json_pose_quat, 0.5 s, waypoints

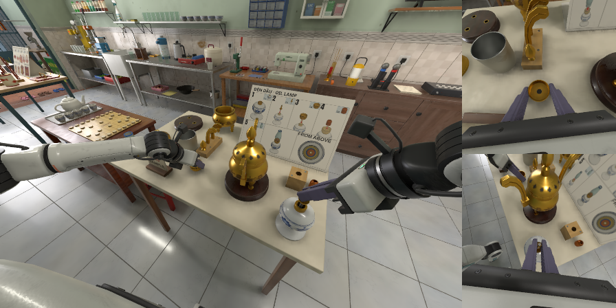R 422 -83 167, 32 39 -87, 78 -63 0, 11. L 559 317 25, 58 -1 -82, -2 -100 0, 53. Base. Camera 151 26 491, 72 23 -65, 30 -95 0
{"right": {"position": [0.422, -0.083, 0.167], "rotation": [0.110, -0.872, -0.415, -0.235], "gripper": 0.011}, "left": {"position": [0.559, 0.317, 0.025], "rotation": [0.002, 0.953, -0.009, 0.302], "gripper": 0.053}, "base": [0.000, 0.000, 0.000]}

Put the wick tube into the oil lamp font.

{"right": {"position": [0.423, -0.083, 0.143], "rotation": [0.110, -0.872, -0.415, -0.236], "gripper": 0.001}, "left": {"position": [0.559, 0.318, 0.025], "gripper": 0.042}}
